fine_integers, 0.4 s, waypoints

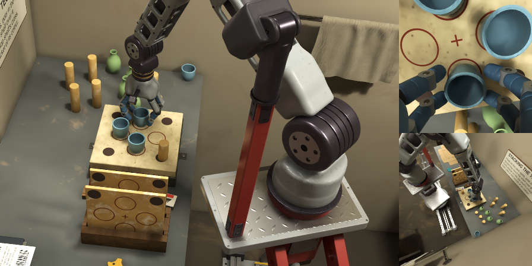R 686 283 860, 0 1 -100, 50 87 1, 44, tips 19 -30 147, 18 30 147, -18 30 147, -18 -30 147. Base. Camera -536 567 2054, 66 -26 -70, -27 -96 9
68637,28272,86021,8043,30342,101,4432,1852,-3034,14688,1842,2997,14688,-1842,2968,14686,-1842,-3019,14657,0,0,0

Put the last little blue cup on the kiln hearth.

69927,27175,89775,7869,30229,60,4475,1802,-3017,14688,1842,3031,14682,-1842,2953,14677,-1842,-2979,14649,-9,2,-1
